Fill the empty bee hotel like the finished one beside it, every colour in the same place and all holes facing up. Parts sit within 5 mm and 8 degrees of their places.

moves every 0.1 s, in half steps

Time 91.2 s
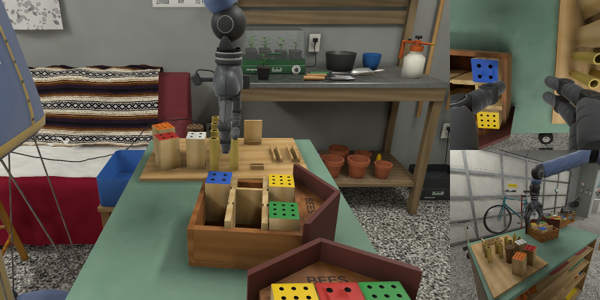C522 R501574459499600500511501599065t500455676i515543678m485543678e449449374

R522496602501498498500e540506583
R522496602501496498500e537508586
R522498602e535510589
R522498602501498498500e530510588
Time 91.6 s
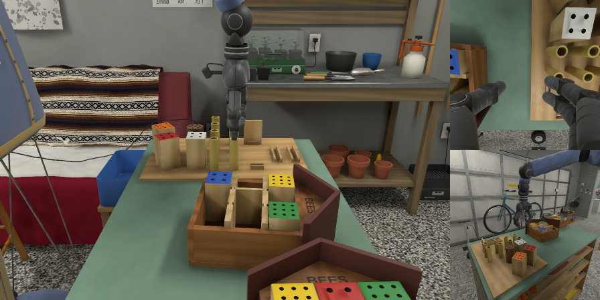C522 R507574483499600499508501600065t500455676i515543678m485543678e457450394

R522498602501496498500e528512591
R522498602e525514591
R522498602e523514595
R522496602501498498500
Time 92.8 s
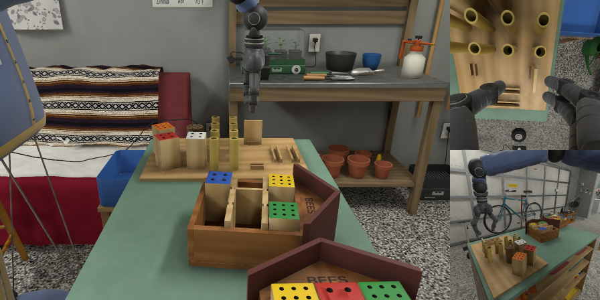C522 R523576548499600500502500600065t500455676i515543678m485543678e464460458

R507526532e500524544
R503520513e502516520
R499508502
R497502500
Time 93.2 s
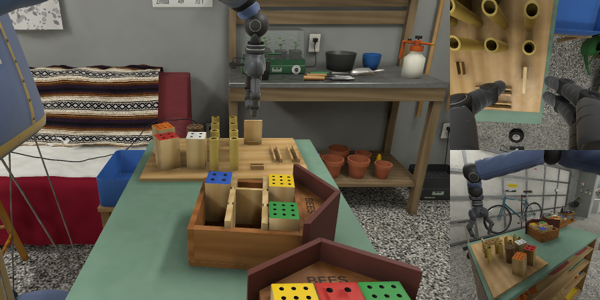C522 R524581552499600500501500600065t500455676i515543678m485543678e464463464

hold
hold
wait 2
R498498499
R497498497
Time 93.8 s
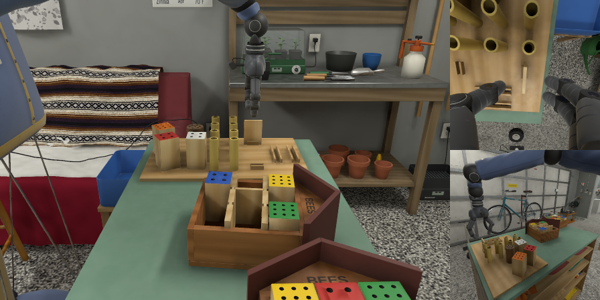C522 R524581552499600500501500600065t500455676i515543678m485543678e464463464

hold
hold
hold
Rt500508500i500492500m500492500
Rt500512500i500488500m500488500
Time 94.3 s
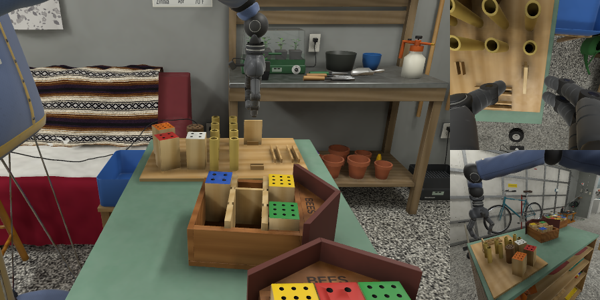C522 R524581552499600500501500600062t500457676i515541678m485541678e464463463

Rt500512500i500488500m500488500
Rt500512500i500488500m500488500
Rt500512500i500489500m500488500
Rt500503500i500498500m500498500
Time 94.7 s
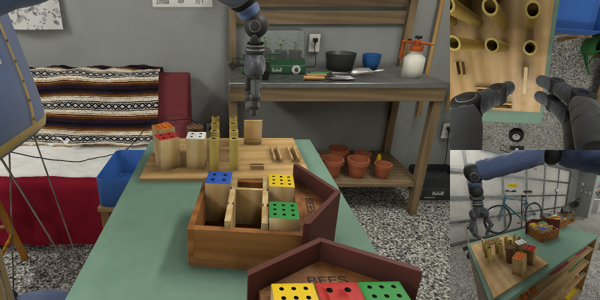C522 R524581552499600500501500600034t500471676i515528678m485528678e464463463

Rt500512496i500490497m500490497
Rt500502500i500499500m500499500
Rt500511497i500491498m500491498
Rt500498502i500500501m500500501
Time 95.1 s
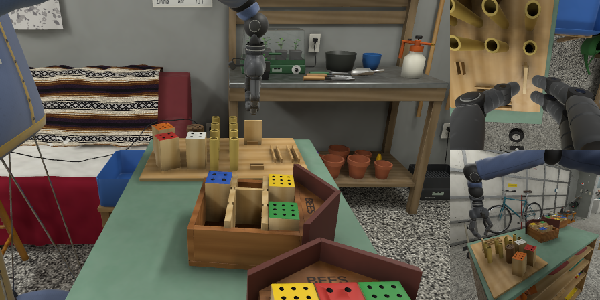C522 R524581552499600500501500600018t500480675i515520677m485520677e464463463

Rt500505499i500496499m500496499
Rt500514494i500489496m500489496
R497500500t500501500i500500501m500499500
R497506500t500492503i500505502m500505502
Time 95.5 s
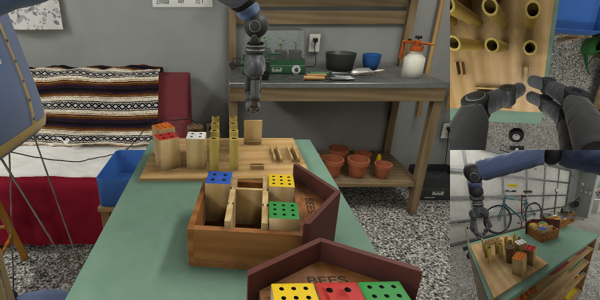C522 R524581552499600500501500600000t500490672i515513675m485513675e464463463

R497516500i500507503
R496528502
R496534502t500498501
R497534500
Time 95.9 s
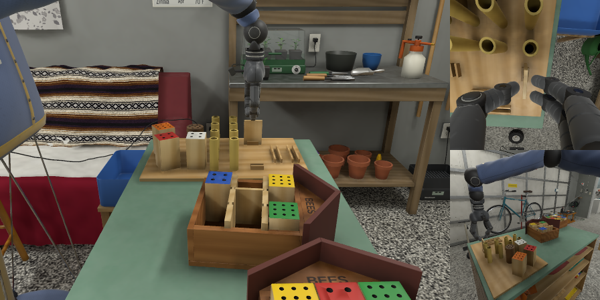C522 R524587552499600500501500600018t500479676i515520678m485520678e466467463

R497528500
R497518500
R497510500
hold
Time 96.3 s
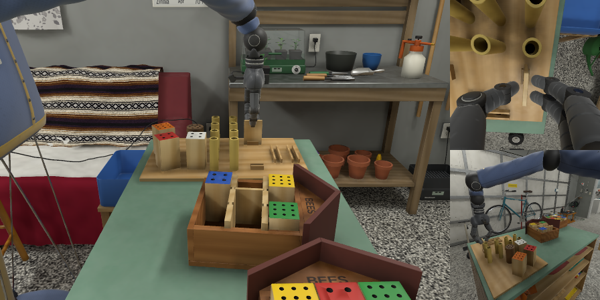C522 R524592552499600500501500600019t500478677i515520678m485520678e467470463

hold
hold
Rt500505500i500496500m500496500
hold
Rt500505500i500495500
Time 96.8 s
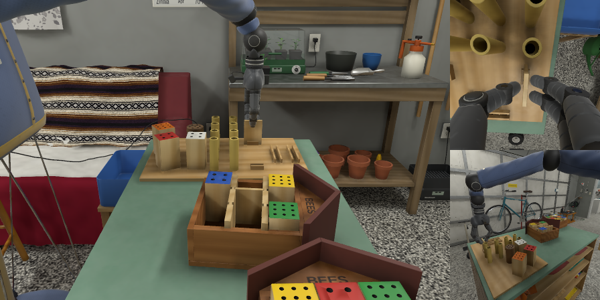C522 R524592552499600500501500600013t500482677i515517678m485517678e467470463

Rt500505500i500495500m500496500
Rt500505500i500495500
Rt500505500i500495500m500496500
Rt500501499i500499499m500501500
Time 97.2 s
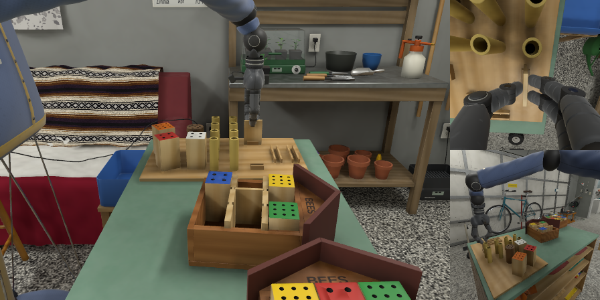C522 R524592552499600500501500600005t500486677i515513678m485515678e467470463

Rt500512494i500491496m500492497
Rt500523487i500482491m500483492
Rt500530482i500476488m500476488
R499492502t500529483m500477489
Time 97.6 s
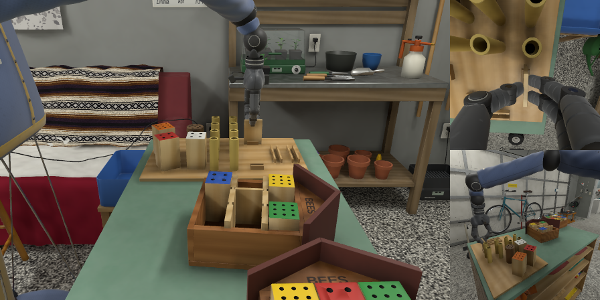C522 R524592552499600500501500600002t500488675i515512677m485513677e467470463

R497482500t500528484
R497464500
R497446500e488470511
R497424495
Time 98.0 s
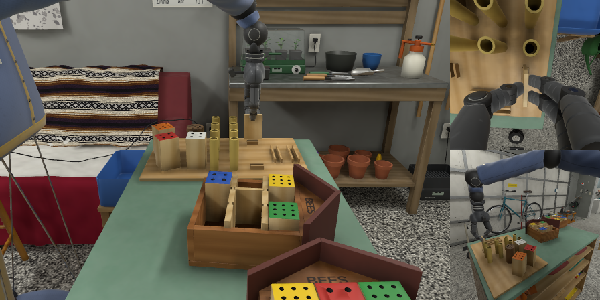C522 R524587552499600500502500600001t500489675i515512677m485513677e465466463

R494408485
R494406464499502502500
R495420438
R493442418500502503500e496458426
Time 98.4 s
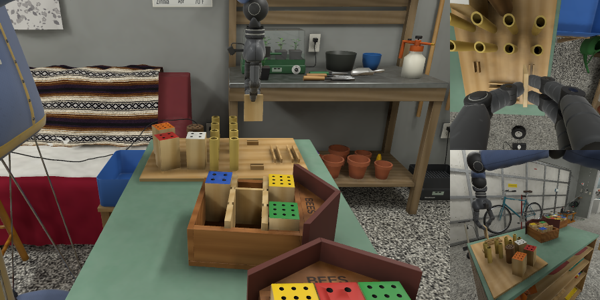C522 R523567544499600500502500600001t500489675i515512677m485513677e462454455

R492464404
R490482397500502503500
R488492396
R490496397500502503500e496492408
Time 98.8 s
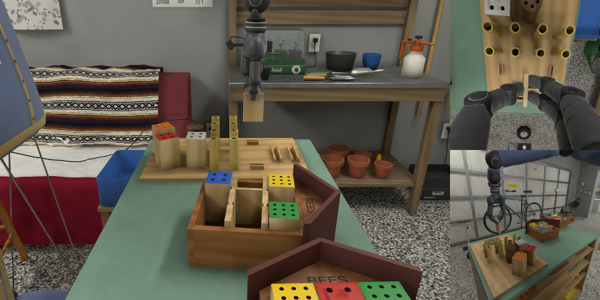C522 R522562525498600501504499600001t500489675i515512677m485513677e462448432

R490498397e494492411
R488498399499502504500e492498413
R488496399e489498413
R490498397500502503500e487500416
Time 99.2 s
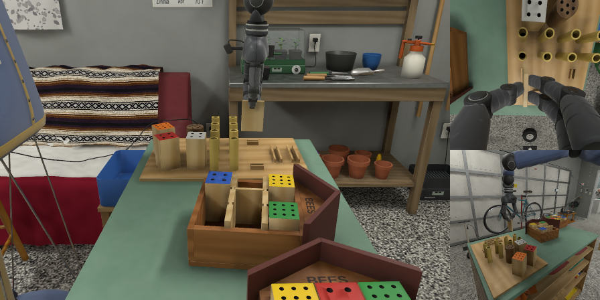C522 R519562502497600501505499600001t500489675i515512677m485513677e460446412

R490496397499504502500e483500415
R490498397499504502500e481502416
R490498397500502503500e477502418
R488498399500502503500e475502421
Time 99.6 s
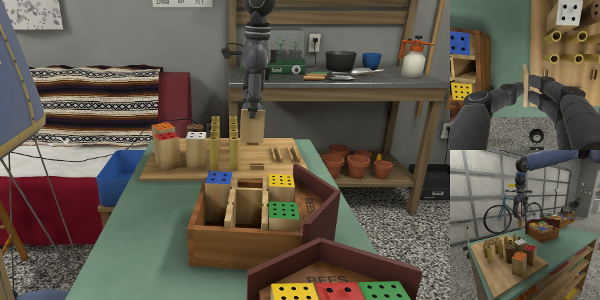C522 R518562479496600502507498600001t500489675i515512677m485513677e454445392

R488498399e473504423
R490496397499502502500e471502426
R490496397500502503500e469504427
R490496397500502503500e468506429
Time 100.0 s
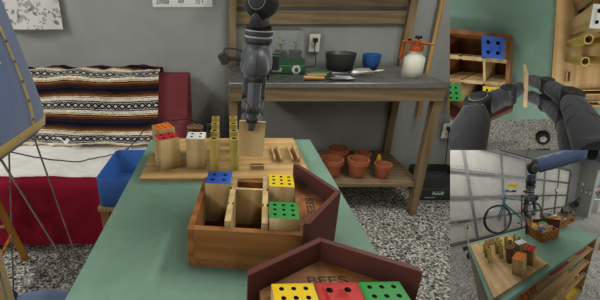C522 R515562454494600503509498600001t500489675i515512677m485513677e447445374

R488496399499502502500e466508432
R488498399499502502500e466510435
R488498399500502503500e463508438
R490498403e465508442
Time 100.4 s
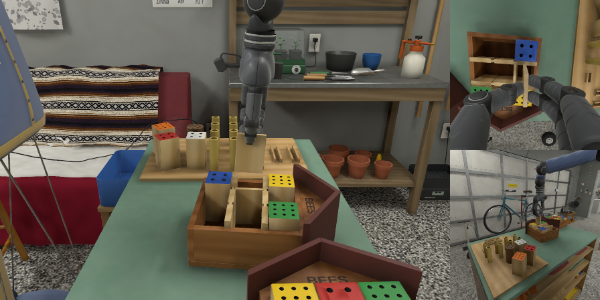C522 R513562431493600504510497599001t500489675i515512677m485513677e438446358

R491500409e467508449
R492502423
R493504440
R495510462
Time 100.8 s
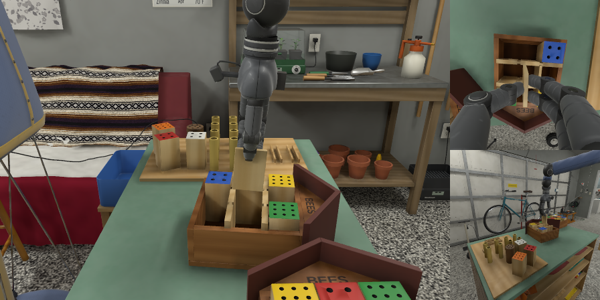C522 R512563413493600504510497599001t500489675i515512677m485513677e431448348

R496516483
R497512497
R499504502
hold
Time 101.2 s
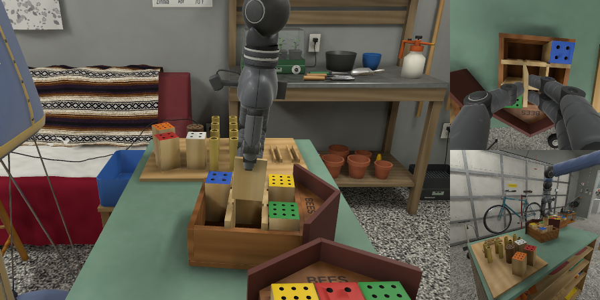C522 R511566411492600503510497599001t500489675i515512677m485513677e431449347

hold
R497496503500502500500
hold
R499500502500502500500
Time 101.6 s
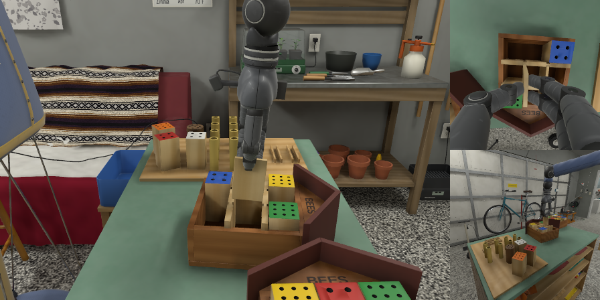C522 R511566411492600503511497599001t500489675i515512677m485513677e431449347

R499504502500506500500
R499506502500506500500
R497504503498504499500
R497502503
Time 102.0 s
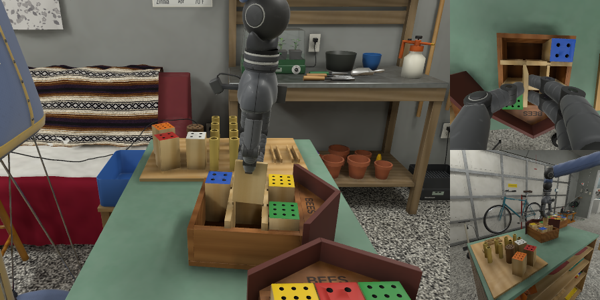C522 R512568411493600503515498599001t500489675i515512677m485513677e431450346

R497502503500502500500t500527485i500476488m500477489
R499502502
R500502500
R500504500
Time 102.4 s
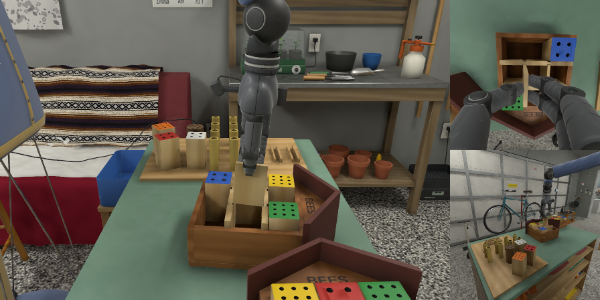C522 R512569411493600504515498599001t500489675i515512677m485513677e432451346

R499506502
R497504503
R497500503
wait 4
R497498503
hold
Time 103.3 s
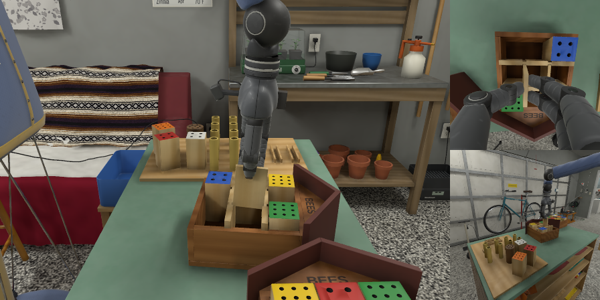C522 R512571411493600504515498599001t500489675i515512677m485513677e432452346

R497496503
hold
R497496503
hold
R496504502500500497500
R493512502500500494500e498506493
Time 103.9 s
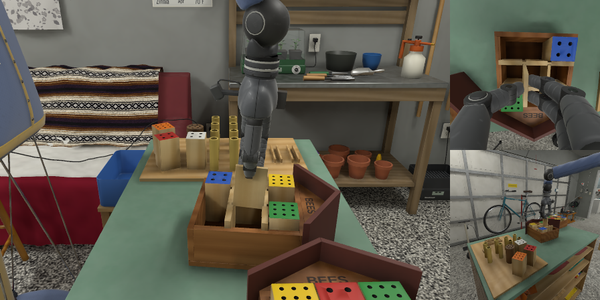C522 R512571411493600503515498599001t500489675i515512677m485513677e432452346

R490526502501498493500
R489536504501498490500
R490548502499500492500
R496550502e510546485
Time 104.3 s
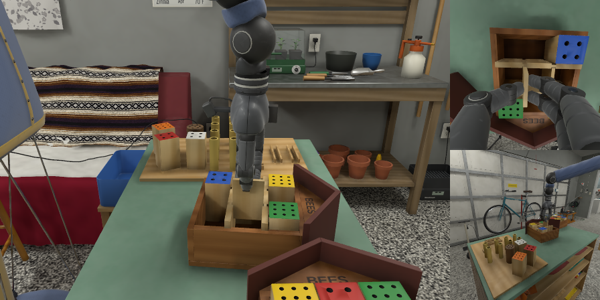C522 R510579411499600503515497599001t500489675i515512677m485513677e431456342

R499550502e513556485
R499546502e513552487
R497534503e511536493
R497522503e507520498
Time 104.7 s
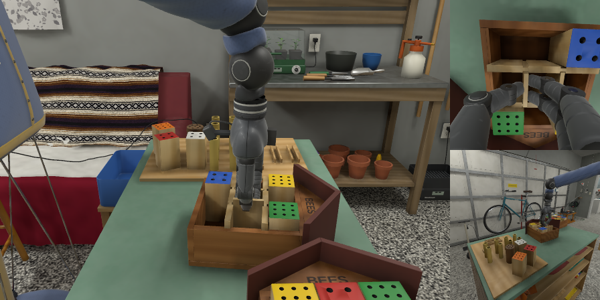C522 R510590411499600503515497599001t500489675i515512677m485513677e434465341

R496510502
hold
R499498502
R499498502
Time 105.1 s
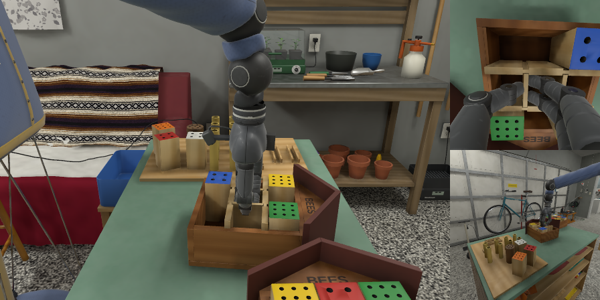C522 R510591411499600503515497599001t500489675i515512677m485513677e434466340

Rt500523488i500479490m500480491
Rt500510496i500491497m500491497
Rt500499500i500501500m500501500
Rt500498500i500502500m500502500
Rt500498500i500503500m500503500
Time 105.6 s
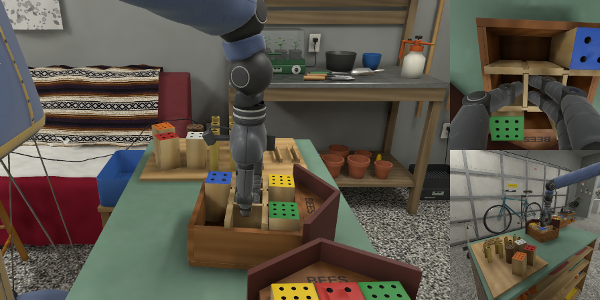C522 R510591411499600503515497599007t500486676i515515678m485516677e434466340

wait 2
Rm500499500
Rt500497500i500501500m500499500
R499488502m500500501
R497478503t500497500i500501500
R496456505i500501500m500501500
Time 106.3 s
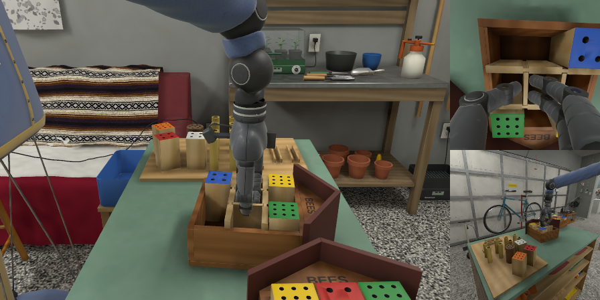C522 R510590411499600503515497599011t500483676i515516678m485516678e433465340

R492438509m500501500
R481430531500496500500e492466509
R468432554500490500500e499460520
R456452578499486502500e509470526
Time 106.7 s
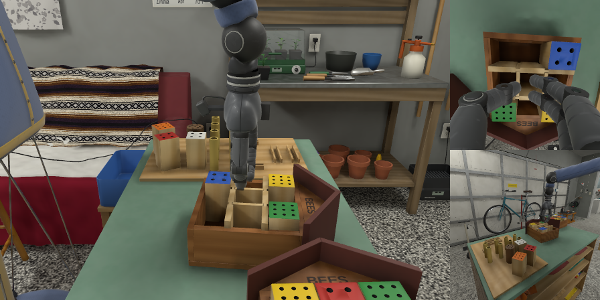C522 R507576417500600503511497599013t500482676i515517678m485517678e431458342

R448476590497484500500e520482532
R447494594499482502500e526490537
R446498593499480502500e528490539
R444498594500480500500e529490543
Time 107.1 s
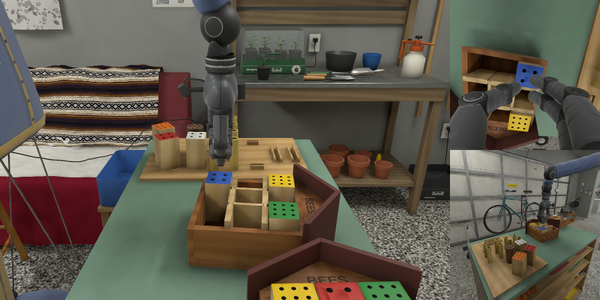C522 R496574436499600502498498600013t500482676i515517678m485517678e436453350

R443496596500482500500e530490546
R443498596499482502500e531492550
R444498594499480502500e533492557
R446498593500480500500e532492558
